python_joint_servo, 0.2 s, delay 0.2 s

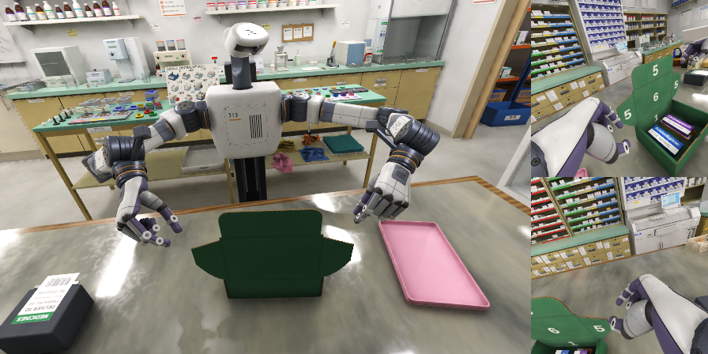R joints 71 49 -51 100 60 -61 84, 673 -182 225, 29 69 -67, 92 -38 0, 11, tips 15 28 124, 15 65 125, 6 44 75, -10 40 66, -21 39 59. L joints 84 57 -72 84 113 -50 1, 647 225 193, 0 -53 -85, -89 39 -25, 13, tips 15 -27 124, 16 -65 125, 6 -43 74, -10 -40 65, -21 -39 59. Torso joints 573. Base. Camera 1041 -15 569, -84 7 -53, 12 99 -5
right.servo_j([1.242, 0.861, -0.896, 1.740, 1.042, -1.072, 1.471])
right.gripper.move(0.011)
right.move_thumb(0.015, 0.028, 0.124)
right.move_index(0.015, 0.065, 0.125)
right.move_middle(0.006, 0.044, 0.075)
right.move_ring(-0.010, 0.040, 0.066)
right.move_little(-0.021, 0.039, 0.059)
left.servo_j([1.464, 0.993, -1.254, 1.466, 1.965, -0.881, 0.025])
left.gripper.move(0.013)
left.move_thumb(0.015, -0.027, 0.124)
left.move_index(0.016, -0.065, 0.125)
left.move_middle(0.006, -0.043, 0.074)
left.move_ring(-0.010, -0.040, 0.065)
left.move_little(-0.021, -0.039, 0.059)
torso.move(0.573)
base.move(0.000, 0.000, 0.000)

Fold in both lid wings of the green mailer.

right.servo_j([1.240, 0.849, -0.900, 1.733, 1.032, -1.069, 1.475])
right.move_thumb(0.015, 0.028, 0.125)
right.move_little(-0.020, 0.039, 0.059)
left.servo_j([1.523, 0.960, -1.326, 1.404, 1.904, -0.811, 0.370])
left.gripper.move(0.012)
left.move_thumb(0.015, -0.026, 0.125)
left.move_index(0.015, -0.067, 0.126)
left.move_middle(0.006, -0.043, 0.075)
left.move_ring(-0.011, -0.040, 0.066)
torso.move(0.572)
